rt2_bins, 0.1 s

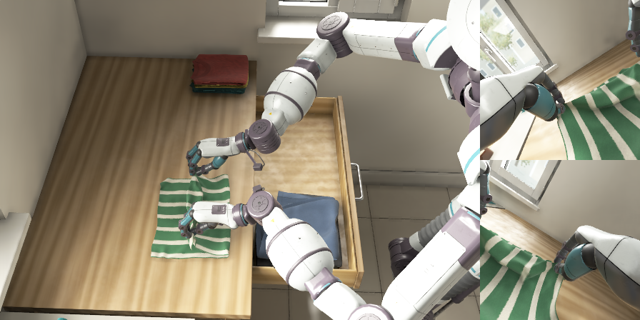R 798 -185 205, 49 0 -87, 87 -3 49, 0, tips 24 52 151, 32 70 155, 6 65 152. L 804 49 203, 49 -1 -87, -87 3 -49, 0, tips 22 -53 151, 28 -70 154, 6 -65 152. Base. Camera 682 1061 1618, -1 -67 -74, -100 1 1

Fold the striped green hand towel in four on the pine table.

0 130 128 125 128 128 128 255 128 128 128 128 128 128 128 128 128 131 128 126 129 127 128 255 128 128 128 128 128 128 128 128 128 128 128 128
